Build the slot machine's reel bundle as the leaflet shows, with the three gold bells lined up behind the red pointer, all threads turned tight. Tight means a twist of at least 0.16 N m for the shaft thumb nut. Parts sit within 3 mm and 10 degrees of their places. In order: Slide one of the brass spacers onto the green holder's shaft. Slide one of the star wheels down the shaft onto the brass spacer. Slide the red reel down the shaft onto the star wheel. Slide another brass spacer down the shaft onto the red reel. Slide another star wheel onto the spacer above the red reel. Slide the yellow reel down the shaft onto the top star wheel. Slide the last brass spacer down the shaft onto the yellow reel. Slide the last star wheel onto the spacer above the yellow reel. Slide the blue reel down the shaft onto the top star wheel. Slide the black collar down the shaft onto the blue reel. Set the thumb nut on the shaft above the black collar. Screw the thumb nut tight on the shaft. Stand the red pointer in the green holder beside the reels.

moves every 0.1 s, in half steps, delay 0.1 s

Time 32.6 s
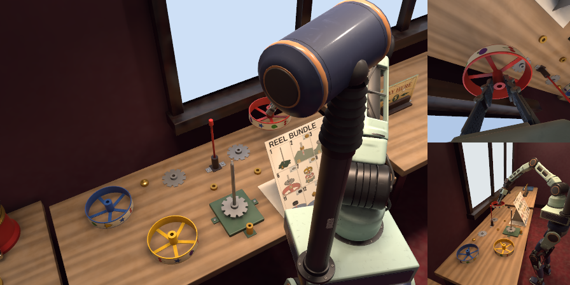C543 R539746563458589518461500408030e589635480

R467456491497536497500
R470460491497536497500
R470462488497536497500
R470462488497538497500
R471464487497536497500
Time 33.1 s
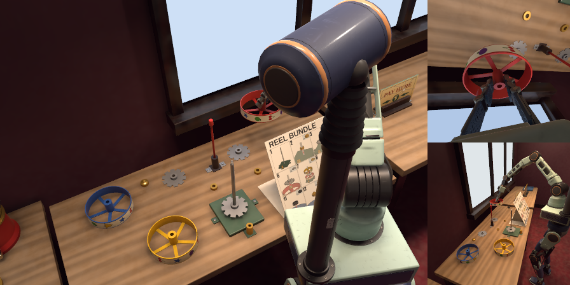C543 R530734560469591529431499428030e574621471

R471464487497538497500
R474466487497538497500
R474466487497538497500
R476468485496538499500
R474470484497536500500
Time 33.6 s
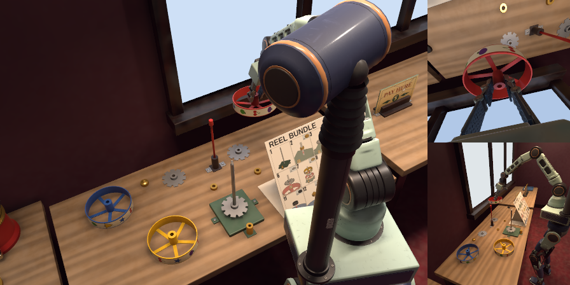C543 R523725556483592535410500457030e556614460

R475470482499538499500
R475472482499538499500
R475470482499538499500
R478472479497538500500
R478474479499538501500
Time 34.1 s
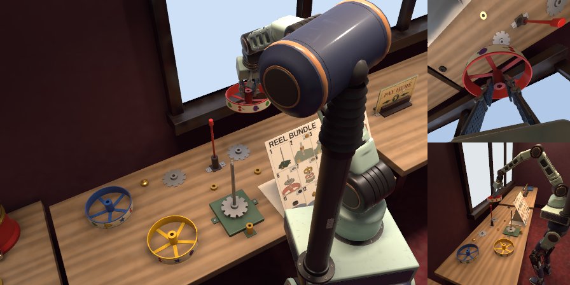C543 R516717551497593537400500491030e543612451

R478476479500536500500
R478476477500538500500
R478476477500538500500
R478476474501538499500
R479478472501538499500
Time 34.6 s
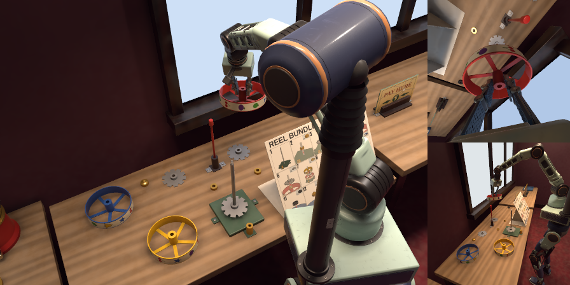C543 R510710545510593535404500528030e534613445

R479478469501536499500
R481480468500536500500
R481480468501538499500
R482482467501538499500
R482484464501538499500
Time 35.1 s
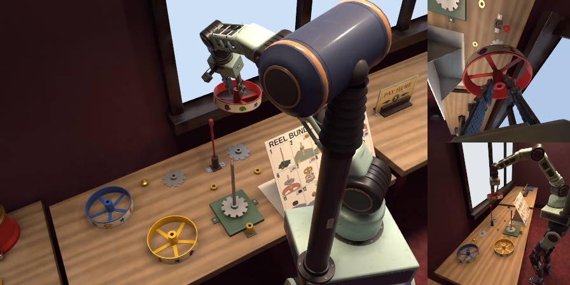C543 R504704537523593530420500560030e526615440

R485484464503538497500
R485486464503536497500
R482488458501538499500
R486490457500538497500
R488492455501536496500
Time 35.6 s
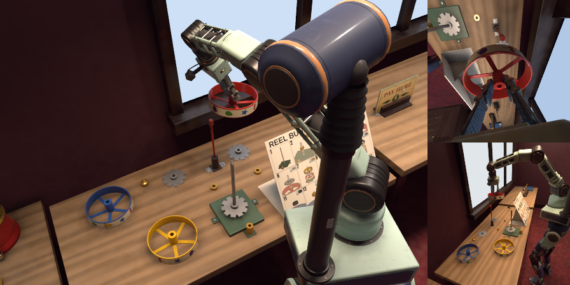C543 R500700526534592522447500585030e519618436

R487492452501536496500
R489494451501538496500
R489496451500538497500
R492500448500536497500
R493500444500536497500
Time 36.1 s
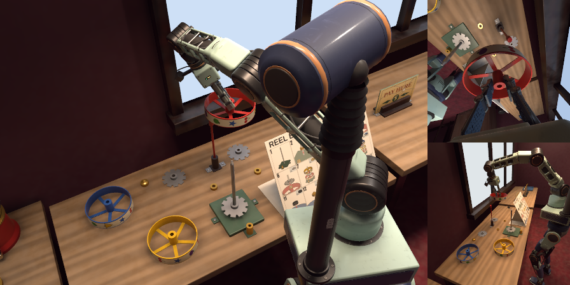C543 R496698513543590509480500598030e514622434

R493504438498538496500
R494506436498538496500
R495510435500538497500
R497512434500538497500
R498516429499536499500
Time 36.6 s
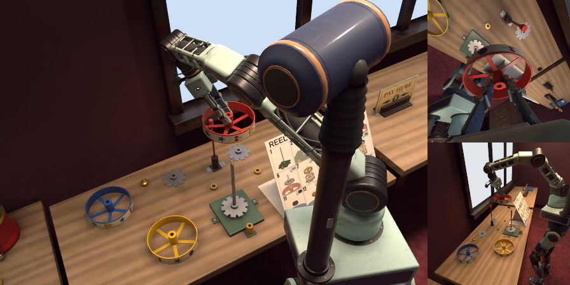C543 R494700496546589493516500599030e511622429

R500520428499536499500
R502524428499538499500
R504528432499536499500
R503528448499528499500
R502522469499518499500
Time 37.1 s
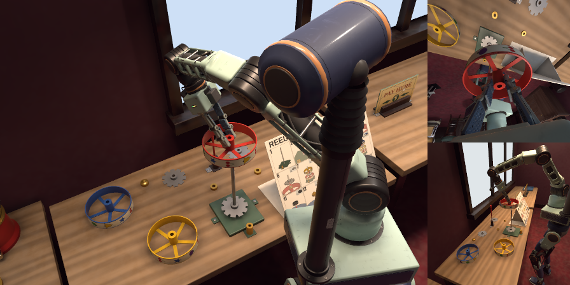C543 R495706477541588477549500587030e512619422

R501514484500510500500
R501508493
hold
hold
R500498500500502500500
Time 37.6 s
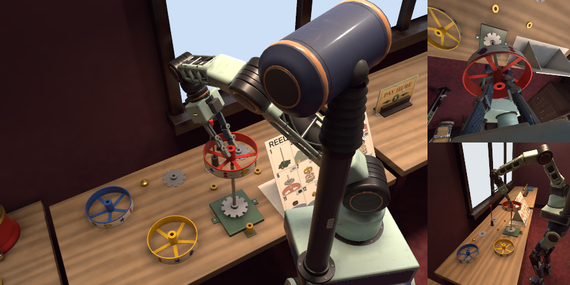C543 R495710472539588473557500582030e512619421

hold
hold
R501510501499500499500
R504520501
R504526501
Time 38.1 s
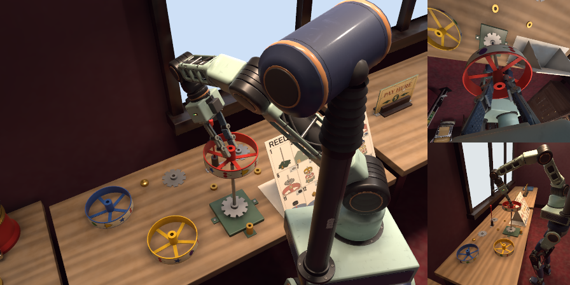C543 R495711472539588473558500582030e512619421

R500528500
R499532501
R500538500e484518499
R500554500
R499570499
